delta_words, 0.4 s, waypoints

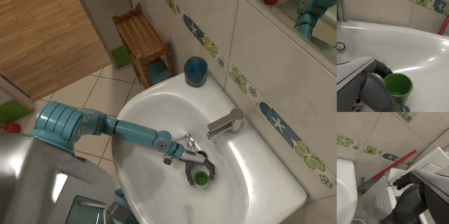R -29 468 -74, 0 100 0, 96 0 -29, 96, tips 15 -12 123, 21 106 124, 4 106 125. L 9 953 185, 20 65 -74, -97 1 -25, 68, tips 15 -5 125, 21 -88 126, 4 -88 126. Camera 1712, -12 88 46, 99 13 0

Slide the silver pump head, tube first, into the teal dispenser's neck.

R right 0 L left 6 up 37 away 25 close 1t500499500i500500500m500501500
